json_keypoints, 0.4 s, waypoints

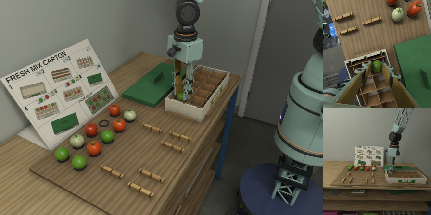R 545 298 98, 0 0 -100, 91 -42 0, 44. Base. Camera 161 1184 695, 39 -72 -58, -88 -48 1
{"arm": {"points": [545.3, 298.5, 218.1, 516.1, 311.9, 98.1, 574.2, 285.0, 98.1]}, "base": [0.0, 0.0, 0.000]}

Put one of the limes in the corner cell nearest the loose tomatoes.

{"arm": {"points": [544.4, 298.0, 218.1, 508.4, 314.6, 98.2, 580.1, 281.4, 98.0]}, "base": [-0.1, 0.0, 0.000]}
